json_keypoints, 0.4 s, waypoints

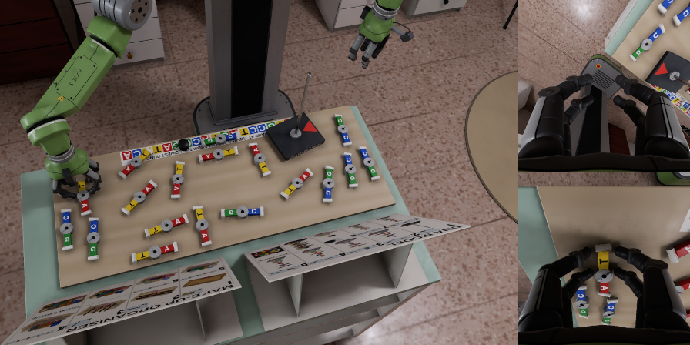R 455 -597 28, 4 1 -100, -3 100 1, 32, tips 18 -24 147, 18 23 147, -18 24 147, -18 -24 147. L 331 199 190, -4 -3 -100, 57 -82 0, 32, tips 18 24 146, 18 -24 146, -18 -24 146, -18 24 146. Base. Camera 1078 -366 1063, -46 19 -87, 27 96 6
{"right": {"points": [449.7, -597.6, 147.8, 455.9, -622.7, 27.8, 454.1, -571.0, 28.1], "thumb": [18.4, -24.3, 146.8], "index": [18.4, 23.4, 146.8], "middle": [-18.4, 23.6, 146.8], "ring": [-18.4, -24.0, 146.7]}, "left": {"points": [335.6, 202.5, 309.5, 345.9, 177.9, 189.7, 316.2, 220.4, 189.6], "thumb": [18.4, 24.0, 146.2], "index": [18.4, -23.8, 146.4], "middle": [-18.4, -23.8, 146.4], "ring": [-18.4, 23.8, 146.4]}, "base": [0.0, 0.0, 0.000]}

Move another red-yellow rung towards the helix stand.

{"right": {"points": [449.6, -597.6, 147.2, 455.4, -609.9, 27.3, 454.5, -583.7, 27.4], "thumb": [18.4, -14.7, 146.8], "index": [18.4, 15.2, 146.8], "middle": [-18.4, 16.6, 146.8], "ring": [-18.4, -16.3, 146.7]}, "left": {"points": [335.7, 202.1, 309.5, 346.2, 177.5, 189.7, 316.4, 220.1, 189.6], "thumb": [18.4, 24.3, 146.3], "index": [18.4, -24.1, 146.5], "middle": [-18.4, -24.1, 146.5], "ring": [-18.4, 24.1, 146.5]}, "base": [0.0, 0.1, 0.000]}
